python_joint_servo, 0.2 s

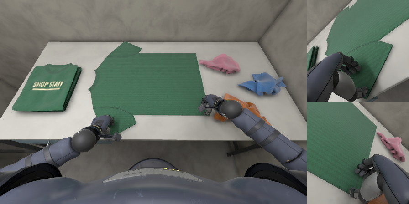R joints 0 50 -29 115 17 -59 46, 445 -279 821, 0 0 -100, 100 -1 0, 38, tips 15 20 124, 21 73 126, 4 73 126, -12 74 122, -27 76 109. L joints -9 53 -42 133 -5 -67 65, 329 214 824, 0 0 -100, -100 1 0, 45, tips 15 -17 125, 21 -77 126, 4 -77 125, -12 -77 122, -27 -80 109. Torso joints 768. Base. Head 0 60. Camera 116 0 1463, 50 0 -87, 0 -100 0
right.servo_j([0.007, 0.877, -0.514, 2.013, 0.289, -1.024, 0.810])
right.gripper.move(0.038)
right.move_thumb(0.015, 0.020, 0.124)
right.move_index(0.021, 0.073, 0.126)
right.move_middle(0.004, 0.073, 0.126)
right.move_ring(-0.012, 0.074, 0.122)
right.move_little(-0.027, 0.076, 0.109)
left.servo_j([-0.165, 0.933, -0.734, 2.317, -0.081, -1.170, 1.137])
left.gripper.move(0.045)
left.move_thumb(0.015, -0.017, 0.125)
left.move_index(0.021, -0.077, 0.126)
left.move_middle(0.004, -0.077, 0.125)
left.move_ring(-0.012, -0.077, 0.122)
left.move_little(-0.027, -0.080, 0.109)
torso.move(0.768)
base.move(0.000, 0.000, 0.000)
head.move(-0.002, 1.048)

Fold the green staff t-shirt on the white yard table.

right.servo_j([0.005, 0.874, -0.515, 2.007, 0.285, -1.019, 0.809])
right.move_thumb(0.015, 0.021, 0.124)
left.servo_j([-0.167, 0.933, -0.735, 2.313, -0.083, -1.166, 1.138])
left.move_thumb(0.015, -0.017, 0.124)
left.move_index(0.021, -0.076, 0.126)
left.move_middle(0.004, -0.076, 0.124)
